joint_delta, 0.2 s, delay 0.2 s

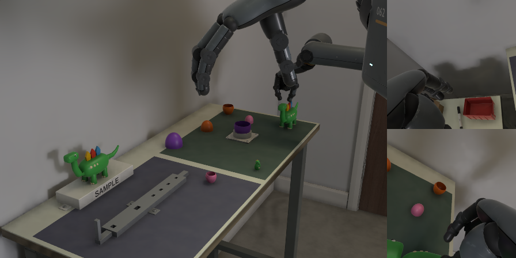R joints -49 23 45 113 41 -54 17, 138 -676 102, 0 2 -100, 60 -80 -1, 8, tips 16 30 122, 25 64 125, 6 44 75, -13 40 66. L joints -50 107 74 134 90 -70 53, 467 279 455, 0 0 -100, -100 0 0, 96, tips 17 13 122, 29 -106 123, 6 -107 125, -18 -107 121. Torso joints 736. Base. Camera 584 880 631, -7 -92 -38, -100 8 0

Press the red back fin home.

R490503514521508486505502t501499501i500500500m500500500r500500500 L501500501499501499499500 B500500500
